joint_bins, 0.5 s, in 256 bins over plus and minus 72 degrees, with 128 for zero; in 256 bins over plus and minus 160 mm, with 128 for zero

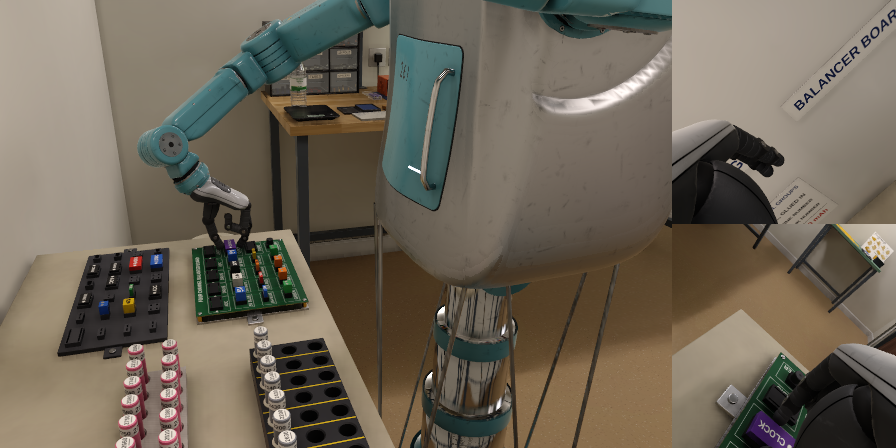R joints 60 43 -90 76 92 -93 -147, 347 -318 34, 2 -1 -100, -100 1 -2, 12, tips 15 28 123, 16 65 125, 7 45 63. L joints 99 -3 -56 73 48 -109 59, 517 -36 506, 0 0 -100, -100 0 0, 96, tips 15 12 123, 21 -106 124, 4 -106 125. Torso joints 445. Base. Camera 397 654 476, -23 -89 -39, -97 25 0

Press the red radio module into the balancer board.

130 130 129 133 129 126 130 34 128 127 129 128 129 128 127 127 133 128 128 128 128 128 128 128 255 128 128 128 128 128 128 128 128 128 128 128 128 128
